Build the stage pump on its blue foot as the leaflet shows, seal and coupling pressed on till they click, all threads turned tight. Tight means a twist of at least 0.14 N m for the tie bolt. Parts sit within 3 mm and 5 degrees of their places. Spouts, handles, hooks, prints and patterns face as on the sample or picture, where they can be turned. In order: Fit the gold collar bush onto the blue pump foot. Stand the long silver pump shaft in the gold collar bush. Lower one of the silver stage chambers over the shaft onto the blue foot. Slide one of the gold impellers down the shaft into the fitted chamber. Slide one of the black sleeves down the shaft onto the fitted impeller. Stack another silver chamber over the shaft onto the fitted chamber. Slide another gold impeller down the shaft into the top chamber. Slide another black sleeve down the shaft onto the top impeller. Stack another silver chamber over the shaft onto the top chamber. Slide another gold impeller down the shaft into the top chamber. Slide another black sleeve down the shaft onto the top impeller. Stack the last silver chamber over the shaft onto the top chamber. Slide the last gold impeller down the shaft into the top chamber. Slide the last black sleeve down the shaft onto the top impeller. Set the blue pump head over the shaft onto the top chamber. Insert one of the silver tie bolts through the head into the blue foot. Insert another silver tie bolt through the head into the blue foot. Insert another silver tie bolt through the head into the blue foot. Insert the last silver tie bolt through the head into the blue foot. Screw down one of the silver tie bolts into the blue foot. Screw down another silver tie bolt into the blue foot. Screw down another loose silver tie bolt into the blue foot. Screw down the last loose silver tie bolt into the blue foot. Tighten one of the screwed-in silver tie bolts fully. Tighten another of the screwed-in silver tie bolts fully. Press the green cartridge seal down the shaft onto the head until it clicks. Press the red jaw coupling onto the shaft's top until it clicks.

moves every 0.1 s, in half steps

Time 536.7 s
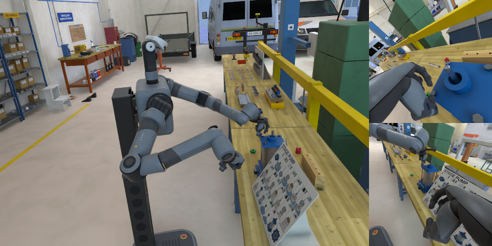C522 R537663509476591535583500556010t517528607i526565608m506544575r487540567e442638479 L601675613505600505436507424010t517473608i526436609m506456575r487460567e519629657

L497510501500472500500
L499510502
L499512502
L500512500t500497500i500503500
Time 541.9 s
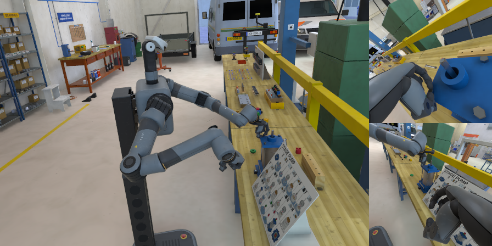C522 R537663509476591535583500556010t517528607i526565608m506544575r487540567e442639479 L602679613506600505427507432001t518467607i525443609m506456572r487460564e519631660

L502500501498548499500t503477487i498522485m500500497r500500497e490492557
L502500501500552500500i498522484m500500497r500500497
L502500501502554501500t503476486m500500497r500500497
L503502499500554500500t503476485i498523483m500500497r500500497
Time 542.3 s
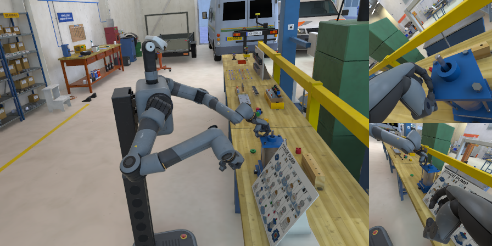C522 R536663509477591535583500556010t517528607i526565608m506544575r487540567e442639479 L602678613507600503409508460001t518468608i525443610m506456569r487460561e516629671

L503502499500542500500
L500504500500522500500i498523482m500500497r500499497
hold
Lm500500497
Lm500499498r500499499
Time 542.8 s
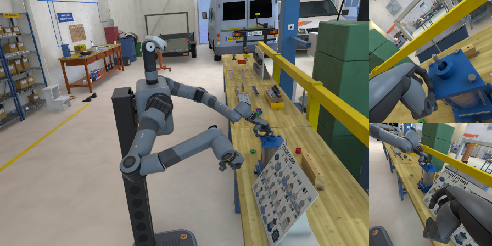C522 R536663509477591535583500556010t517528607i526565608m506544575r487540567e442639479 L602678613508600501403508478002t519468608i525443610m506456565r487459557e515628676

L500502500t501487493i499513492m500500499
L502500501t500501500i500501500m500500501r500500501
L500496500i500499500r500501501
L497492501t500502500i500498500
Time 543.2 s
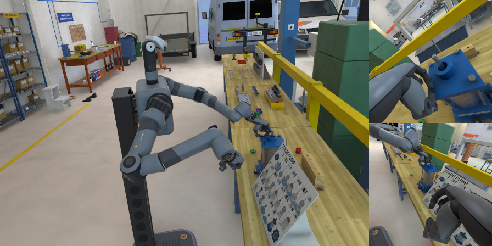C522 R537663509476591535583500556010t517528607i526565608m506544575r487540567e442639479 L602678613507600501403508478003t519469609i525443610m506456565r487459558e515628676

L497484501t500502500i500497500m500500501
L497476501t500503500i500497500
L500478500t500506499i501492499m500501504r500501503
Lt499503499i501494499m500500506r500501506
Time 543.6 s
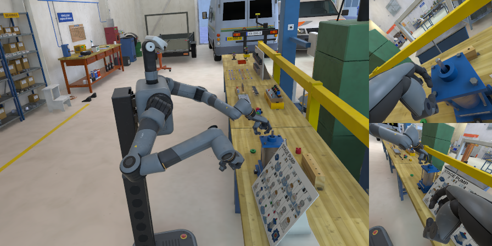C522 R536663509477591535583500556010t517528607i526565608m506544575r487540567e442639479 L602674613508600501403508478009t519473608i525437610m506457568r487460559e515627677

Lm500500506
L500500500m500500505r500500505
Lt499499500m500500504r500500503
L497500501500480500500t499499500i500501500r500500503e509498484
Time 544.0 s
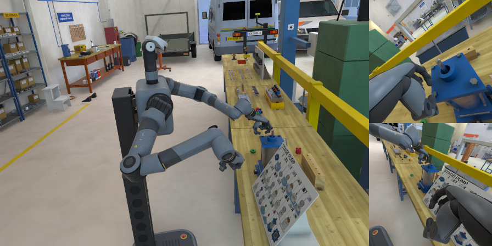C522 R537663509476591535583500556010t517528607i526565608m506544575r487540567e442639479 L602674613507600502403507477011t518473607i526435609m506457574r487460565e515627677

L498502499500444500500
L499504497500432500500
L498508496500448500500
L498508499502470501500
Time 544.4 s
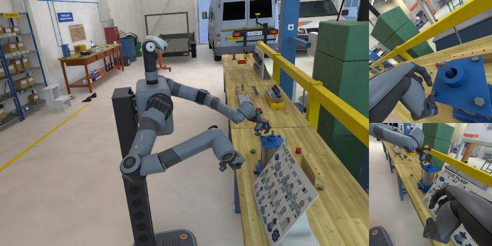C522 R537663509476591535583500556010t517528607i526565608m506544575r487540567e442639479 L602675613506600504420507441010t517472607i526435609m506456575r487460567e518629666

L499510502
L499510502500498500500
L499512502
L500512500t500496500i500505500
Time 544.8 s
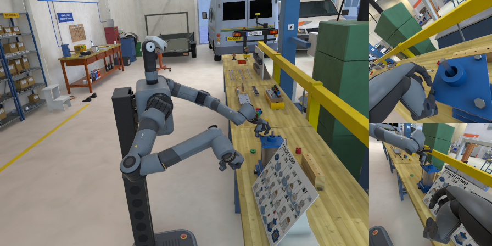C522 R536663509477591535583500556010t517528607i526565608m506544575r487540567e442639479 L602677613506600504421507438010t517472607i526436609m506456575r487460567e518630664

L503510499
L502506501500502500500i499505500
L501504503500504500500t500498500i499505500
L501502503500506500500t500498500i500505500
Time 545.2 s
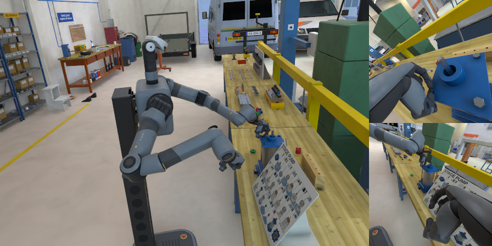C522 R537663509476591535583500556010t517528607i526565608m506544575r487540567e442639479 L602679613506600504420507440003t517468608i525442609m506456575r487460567e518630664

L500500500500508500500i500506500e501490510
L500500500500508500500t501498498i500504497e500492512
L500500500500506500500t502488494i499512491m500500497r500500498
L500500500500516500500t503481489i499518485r500500497
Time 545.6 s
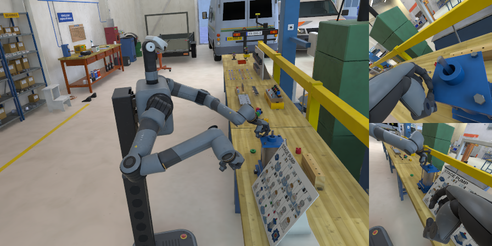C522 R537663509476591535583500556010t517528607i526565608m506544575r487540567e442639479 L602679613506600504417507445001t518468607i525444609m506456573r487460566e518629666

L500500500500536500500t503479488i498519485m500500497
L500500500500548500500t503478487i498520484m500500497r500500497
L500500500500552500500m500500497r500500497
L503500499500554500500m500500497
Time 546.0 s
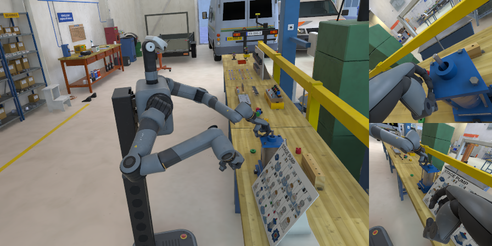C522 R537663509476591535583500556010t517528607i526565608m506544575r487540567e442639479 L603678613507600502403507476002t519468608i525443609m506456570r487460562e515628674

L503500499500554500500m500500497r500500497e487482543
L502500501498542499500
L501500505500520500500t503475486i498523483m500500497r500500497
hold
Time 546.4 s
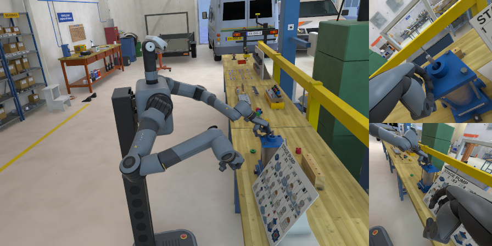C522 R536663509477591535583500556010t517528607i526565608m506544575r487540567e442638479 L602678612507600500400507500000t517467608i525445609m506456566r487460559e514626680

L503500506500500500500m500500497r500499498
hold
L502500508t502486493i499512492m500500499
L502498508t501500500i500500499m500500501r500501501
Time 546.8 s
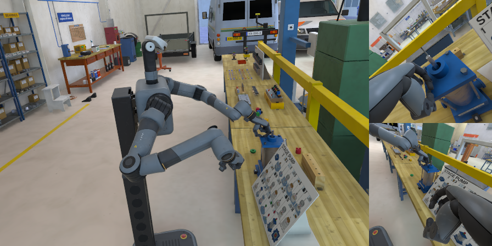C522 R536663509477591535583500556010t517528607i526565608m506544575r487540567e442638479 L602678612507600500400507501000t516467608i525445610m506456564r487459558e513626680

L502494508t500501500i500499500
L499490509t500502500i500498500
L499484506t499503500i500497500m500500501
L499478502t500503500i500497500
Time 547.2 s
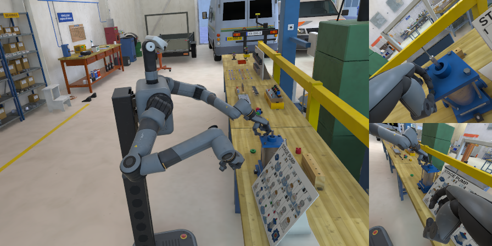C522 R537663509476591535583500556010t517528607i526565608m506544575r487540567e442638479 L602676613507600500400507500004t517470608i525442610m506456566r487460559e513625681

L500478500t500506500i501491500m500500504r500500503
Lt501503499i501493499m500500506r500500505
L499496497m500500506r500500505
Lt500499500m500500505r500499505
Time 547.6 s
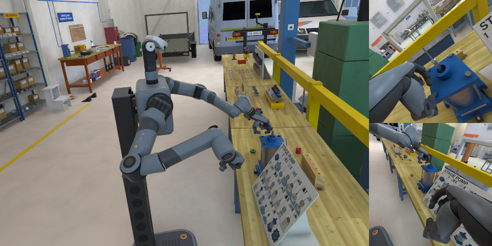C522 R537663509476591535583500556010t517528607i526565608m506544575r487540567e442638479 L602673613507600500400507500011t517473607i526435609m506456572r487460563e514624682

L500500500t500499500
Lm500500502
Lr500500501
L501502503m500500501
hold
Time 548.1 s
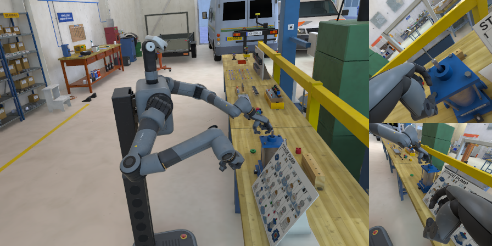C522 R537663509476591535583500556010t517528607i526565608m506544575r487540567e442638479 L602674613507600500400507500010t517473608i526435609m506456574r487460566e514624681

hold
hold
L497500501500468500500
L496500500500436500500e518514453
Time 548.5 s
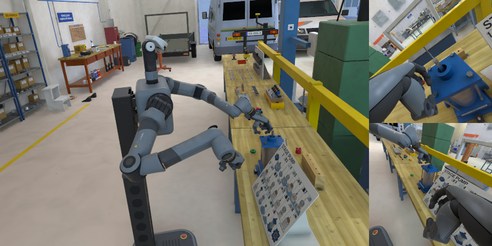C522 R536663509476591535583500556010t517528607i526565608m506544575r487540567e442638479 L602674614507600500401507491010t517472608i526435609m506456575r487460566e514625680

L496502495500422500500
L498502496501422498500
L497504498501430498500e521508429
L496506500502444501500
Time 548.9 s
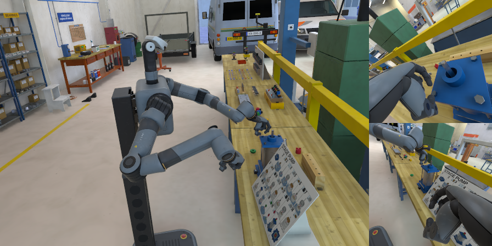C522 R537663509476591535583500556010t517528607i526565608m506544575r487540567e442638479 L602675613506600503420507441010t517472608i526435609m506456575r487460566e518628666

L497508501502468501500
L500512500
L500512500501498498500
L499512502t500498500i500502500
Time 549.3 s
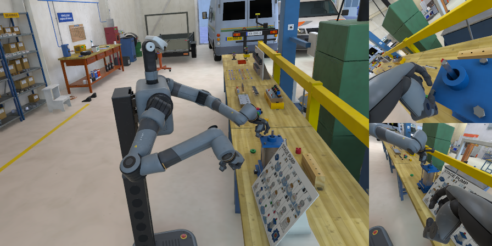C522 R536663509476591535583500556010t517528607i526565608m506544575r487540567e442638479 L601677613506600505429508430010t517472608i526435609m506456575r487460566e519629661

L501510503500500500500t500495500i500505500
L503508502
L502506501500504500500i500505500
L500502500500506500500i499505500
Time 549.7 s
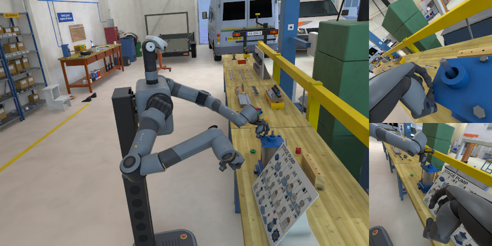C522 R537663509476591535583500556010t517528607i526565608m506544575r487540567e442638479 L602679613506600505428508431003t517468608i525440609m506456575r487460566e519629661

L499500502500506500500t500502500i500505500
L499500502500506500500t500504500i500505500
L500500500500508500500t501497498i500504497
L500500500500512500500t502487494i499511492m500500497r500500498
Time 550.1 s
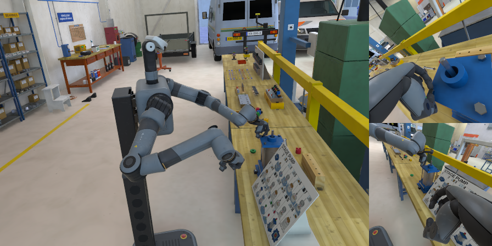C522 R537663509476591535583500556010t517528607i526565608m506544575r487540567e442639479 L602679613506600505425508434003t517470607i525444609m506456575r487460566e519629662

L498500499500526500500t503478489i498518486r500500497
L498498499500540500500t503478488i498519485m500500497
L500498500500530500500t503479489i499519486m500500497r500500497
Lt503476487i498522484m500500497r500500497
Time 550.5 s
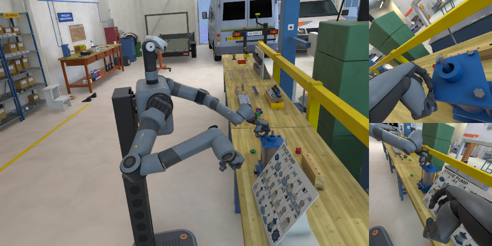C522 R537663509476591535583500556010t517528607i526565608m506544575r487540567e442639479 L602678614507600504413508451001t519468607i525444609m506456571r487460563e517629669

L498500499500504500500m500500497
Li498522483m500500497r500500497
Lm500500497
L501502498500504500500
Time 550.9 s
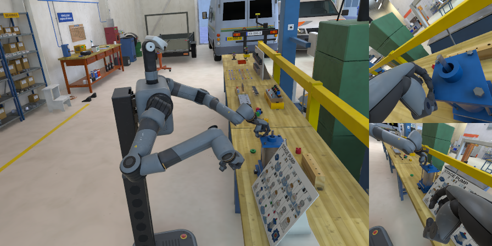C522 R537663509476591535583500556010t517528607i526565608m506544575r487540567e442639479 L602678613507600504413508452001t519467608i525443610m506456567r487460560e517629669

L501502498500522500500m500500497r500499498e496490523
L503502499500538500500
L501502498500530500500
L500502500500514500500m500499499r500499499
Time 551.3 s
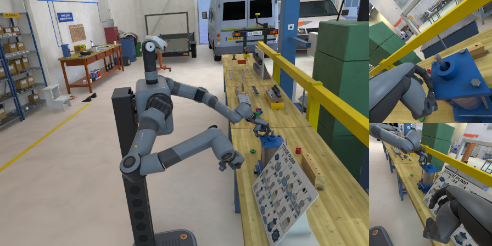C522 R536663509477591535583500556010t517528607i526565608m506544575r487540567e442639479 L602678613507600502406508468001t519467608i525443610m506456564r487459558e516627674

hold
hold
L501502498500522500500
L503502499500540500500
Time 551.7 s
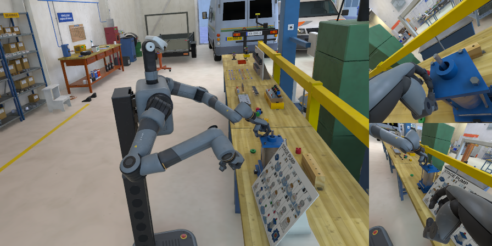C522 R536663509476591535583500556010t517528607i526565608m506544575r487540567e442639479 L602678613508600502404508475002t519468608i525443610m506455564r487458557e515627676

L501502498500532500500
hold
hold
hold
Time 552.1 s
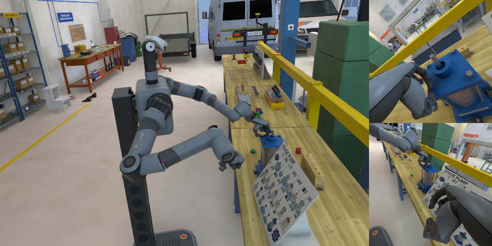C522 R536663509477591535583500556010t517528607i526565608m506544575r487540567e442639479 L602678613508600501401508488002t519468608i525443610m506455564r487458557e514626679

Lt500487494i499513492
Lt501500500i500501500
Lt500501500i500499500
Lt500502500i500498500
